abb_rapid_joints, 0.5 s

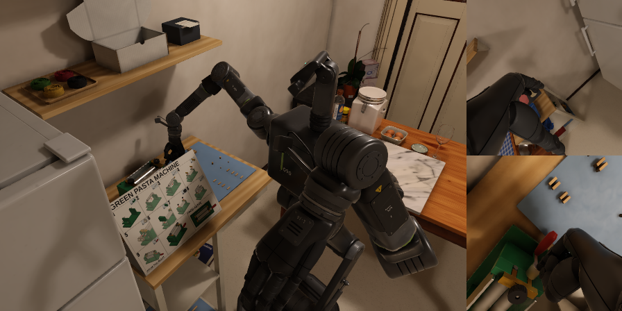R joints 54 110 -99 86 130 -43 113, 213 -650 100, 74 31 -59, -57 -18 -80, 0, tips 21 44 80, 17 47 124, 6 43 75, -10 40 66, -23 38 60. L joints 114 36 -48 63 63 -113 17, 512 321 623, 0 0 -100, -100 0 0, 96, tips 15 12 123, 21 -106 124, 4 -106 125, -13 -107 122, -28 -104 102. Torso joints 362. Base. Camera 746 514 1090, -50 -62 -61, -77 64 -2
T_ROB_R: MoveAbsJ [54.3,109.6,-98.6,86.0,130.4,-43.0,112.8], vmax, fine, tool0;
T_ROB_R: g_MoveTo 0.0;
T_ROB_R: Set_thumb [21.1,44.1,80.4];
T_ROB_R: Set_index [17.4,46.7,124.1];
T_ROB_R: Set_middle [5.7,43.2,74.8];
T_ROB_R: Set_ring [-10.2,40.0,66.2];
T_ROB_R: Set_little [-22.6,38.3,60.2];
T_ROB_L: MoveAbsJ [113.5,36.1,-48.3,63.0,62.9,-113.4,17.0], vmax, fine, tool0;
T_ROB_L: g_MoveTo 96.0;
T_ROB_L: Set_thumb [15.0,12.0,123.1];
T_ROB_L: Set_index [21.1,-105.7,124.2];
T_ROB_L: Set_middle [4.0,-106.2,125.3];
T_ROB_L: Set_ring [-12.5,-106.9,121.5];
T_ROB_L: Set_little [-28.1,-104.4,102.2];
Set_torso [362.1];
Set_base [0.0,0.0,0.0];

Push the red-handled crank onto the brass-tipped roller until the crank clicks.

T_ROB_R: MoveAbsJ [57.3,116.3,-104.2,86.4,135.5,-44.9,102.6], vmax, fine, tool0;
T_ROB_R: Set_thumb [21.1,44.3,80.5];
T_ROB_R: Set_index [18.0,45.0,123.1];
T_ROB_R: Set_middle [5.8,43.8,74.7];
T_ROB_R: Set_ring [-10.2,40.0,66.1];
T_ROB_R: Set_little [-22.1,38.6,60.4];
Set_base [-0.1,0.0,0.0];
